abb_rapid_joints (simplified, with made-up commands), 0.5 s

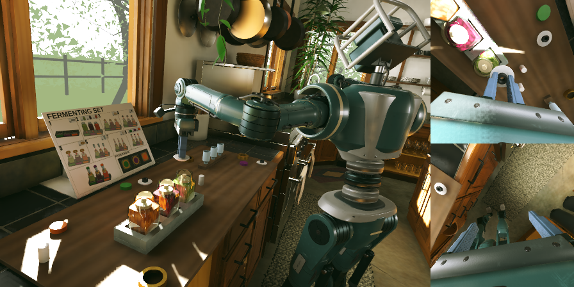R joints 105 55 -87 122 -75 98 -111, 364 -202 254, 0 0 -100, 0 -100 0, 110. L joints 92 116 -86 104 -90 96 68, 224 596 185, 0 1 -100, 98 -18 0, 20. Torso joints 501. Base. Camera -576 888 476, 85 -44 -28, -43 -90 11
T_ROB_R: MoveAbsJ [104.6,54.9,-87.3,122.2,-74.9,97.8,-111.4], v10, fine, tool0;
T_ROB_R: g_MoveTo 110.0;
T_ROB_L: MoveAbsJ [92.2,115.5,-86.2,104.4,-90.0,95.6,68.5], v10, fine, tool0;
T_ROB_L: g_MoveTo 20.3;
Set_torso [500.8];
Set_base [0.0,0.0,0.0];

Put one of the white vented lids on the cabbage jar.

T_ROB_R: MoveAbsJ [103.5,55.0,-86.4,122.4,-75.4,98.1,-111.2], v10, fine, tool0;
T_ROB_L: MoveAbsJ [93.7,123.8,-89.2,108.0,-91.0,94.5,63.7], v100, fine, tool0;
T_ROB_L: g_MoveTo 11.4;
Set_torso [503.2];
Set_base [0.1,-0.2,0.0];
